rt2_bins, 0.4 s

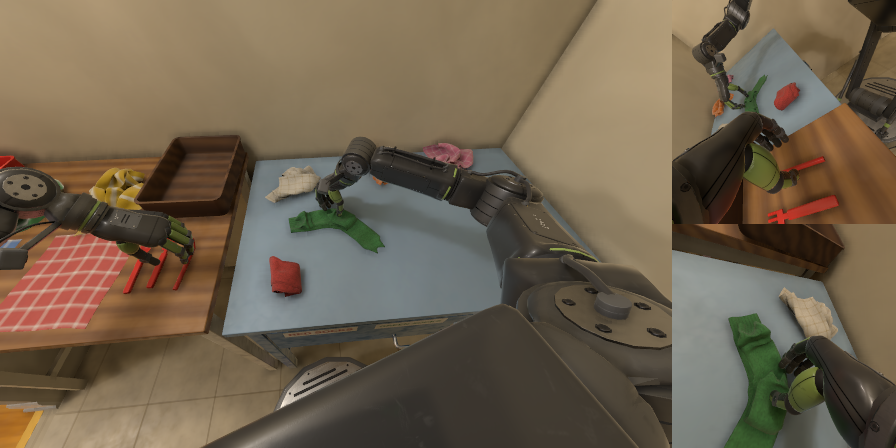R 523 -190 853, -17 -7 -98, 88 44 -18, 36, tips 15 21 125, 21 72 125, 4 72 126, -13 73 122, -28 74 109. L 456 212 933, -1 1 -100, 22 97 0, 44, tips 15 -17 124, 21 -76 126, 4 -76 125, -13 -77 122, -28 -79 109. Base. Head -22 52. Camera 93 -28 1374, 57 -23 -79, -37 -93 0

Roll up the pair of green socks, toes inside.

0 129 128 134 130 124 126 160 128 128 128 128 128 128 128 128 128 128 128 128 128 128 128 128 128 128 128 128 128 137 128 128 128 128 128 128 128 128 128 128 128 128 128 128 128 128 128 128 128 128
